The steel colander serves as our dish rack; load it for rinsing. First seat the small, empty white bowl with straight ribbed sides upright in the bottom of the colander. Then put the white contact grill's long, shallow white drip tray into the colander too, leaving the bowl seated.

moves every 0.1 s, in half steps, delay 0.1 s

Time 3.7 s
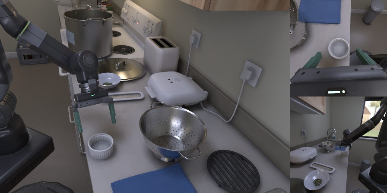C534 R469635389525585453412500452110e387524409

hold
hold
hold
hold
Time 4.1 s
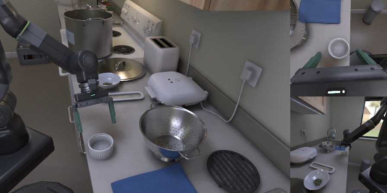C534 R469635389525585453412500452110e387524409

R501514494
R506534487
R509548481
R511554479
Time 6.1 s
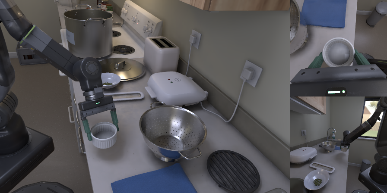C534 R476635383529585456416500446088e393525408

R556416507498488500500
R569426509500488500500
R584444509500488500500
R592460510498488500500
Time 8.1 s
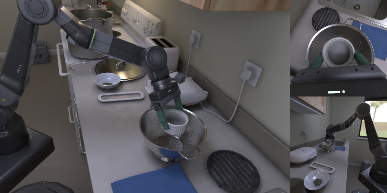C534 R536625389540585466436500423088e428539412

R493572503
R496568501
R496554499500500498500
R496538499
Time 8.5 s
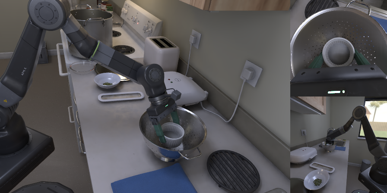C534 R535643390540585466436500423088e435543413

R496524499
R496518499500500500516
R498508500
hold
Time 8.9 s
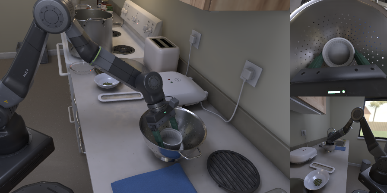C534 R535647390540585466436500423088e437545413

R498498500
hold
hold
hold
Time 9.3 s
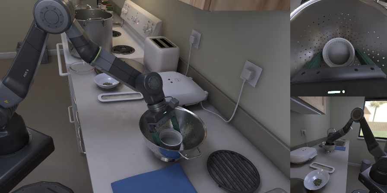C534 R535647390541585466436500423104e437545413

hold
hold
R498472502
R498442502
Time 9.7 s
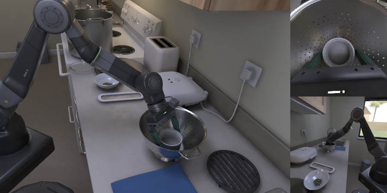C534 R535647390540585466436500423104e437545413

R493420509500496500500
R487412520500492500497
R473416542498484498500
R460428565499476496500
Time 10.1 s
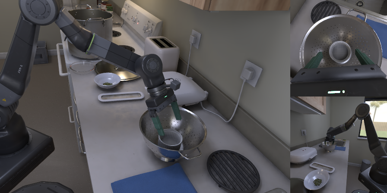C534 R532627395543585469441500419104e425537413

R451448579499472494500
R446466589499472496494
R443480592499472496500
R443490594501472496500
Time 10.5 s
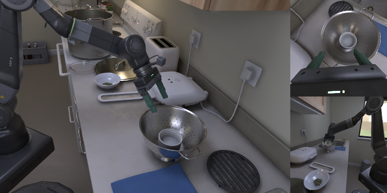C534 R521619414553582478460501408095e409530416

R441496596501472496500
R441502596501472496495
R441510594501472496500
R443518594499472496500
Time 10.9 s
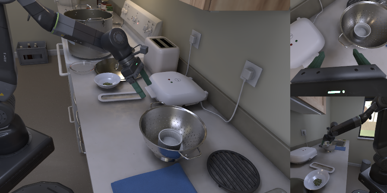C534 R508619436559580490481502402090e398527417

R443530592499472496500
R445540591501472496500
R448550585501472494500
R451558581501472494500
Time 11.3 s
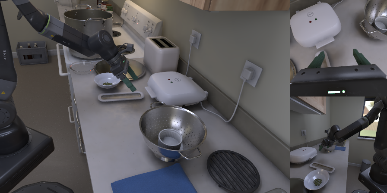C534 R498626453563578500499501400090e395527420

R454562576501472496500
R459562567501474496500
R466552551500480498500
R474540536500484500500
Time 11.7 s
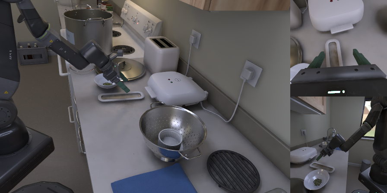C534 R488640470564576513520499402090e400529426

R487522518
hold
hold
hold
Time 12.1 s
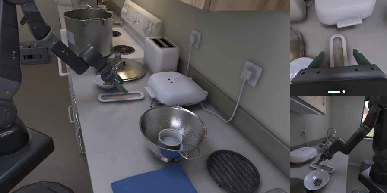C534 R486643473564576515524499403090e402530428

R498498500
hold
R504510503
R515530506500500502500
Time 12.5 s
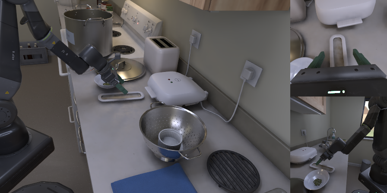C534 R486644473564576515524500403090e403530428

R523544510
R522550512
R519544509
R514532504
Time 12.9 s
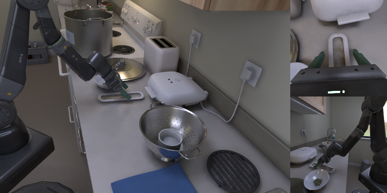C534 R492654475563576515524499403090e414536433

R506518501500500500463
R500506500
R498500500
hold
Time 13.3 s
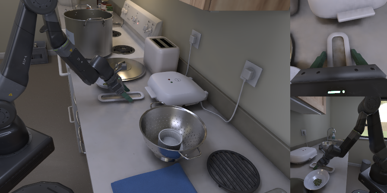C534 R493657475563576515524499403068e417537433

hold
hold
hold
hold
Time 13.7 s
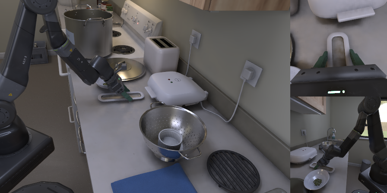C534 R493657475563576515524499403067e417537433

R488490488
R480476475
R477450468500504500500
R481432469500508502500
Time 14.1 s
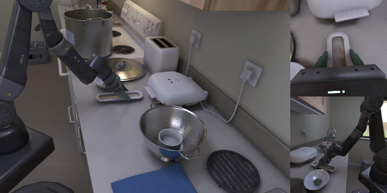C534 R490651471563576514523500403067e411533429

R495428467500512502500
R510430463498516502500
R523432455498516502500
R531432444499516504500
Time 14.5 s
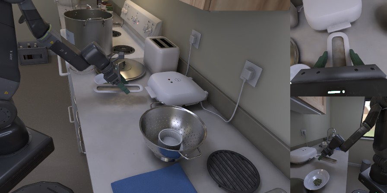C534 R491636463563577508513500401067e398528424

R538434435499518504500
R543438430500520502500
R548444424500520502500
R551452421497518504500
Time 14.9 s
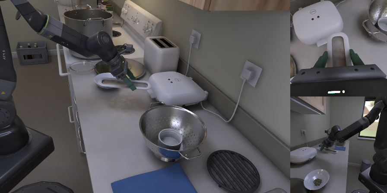C534 R501622447561579500499501400067e394526418

R553460419497518504500
R553468417500518502500
R554478415500518502500
R554488413500520502500
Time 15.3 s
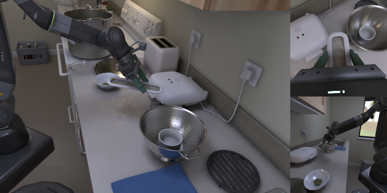C534 R513616429559581492486500401067e399527415

R556494412500520502500
R556498412500518502500
R554500413498518502500
R554504413498518502500
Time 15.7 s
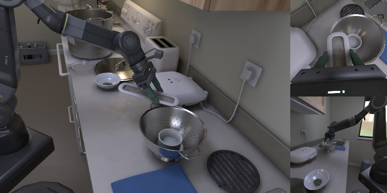C534 R526615409555582484472500404067e410530413

R551506417500518502500
R548506423500516502500
R538508435500514502500
R530508452500510500500
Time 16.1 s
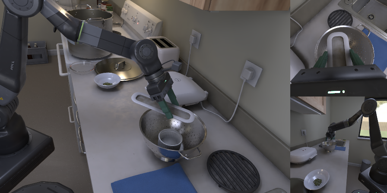C534 R536617394551583478461499408067e419534411

R517504470500506500500
R504498486
R498498498
hold
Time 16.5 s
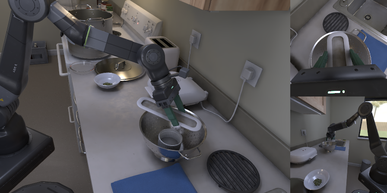C534 R539618388550583476458499409067e424536409

hold
R500520500503500509500
R500544500509500518500
R500558500512500524500
